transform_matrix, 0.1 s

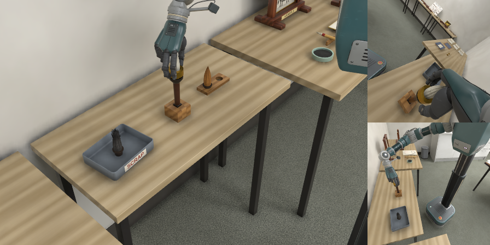R 529 -229 175, 0 0 -100, 5 100 0, 54, tips 15 12 125, 24 80 125, 6 81 126, -10 41 58, -22 41 53. Base. Camera 129 788 892, 27 -71 -65, -94 -33 -3
matrix: -0.999 0.054 -0.003 0.529 0.054 0.999 0.000 -0.229 0.003 0.000 -1.000 0.175; gripper: 0.054; thumb: 0.015 0.012 0.125; index: 0.024 0.080 0.125; middle: 0.006 0.081 0.126; ring: -0.010 0.041 0.058; little: -0.022 0.041 0.053
base: 0.000 0.000 0.000

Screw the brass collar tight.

matrix: -0.938 -0.348 -0.005 0.529 -0.348 0.938 0.001 -0.229 0.004 0.002 -1.000 0.175; gripper: 0.056; thumb: 0.015 0.011 0.125; index: 0.024 0.081 0.125; ring: -0.010 0.040 0.062; little: -0.021 0.040 0.057
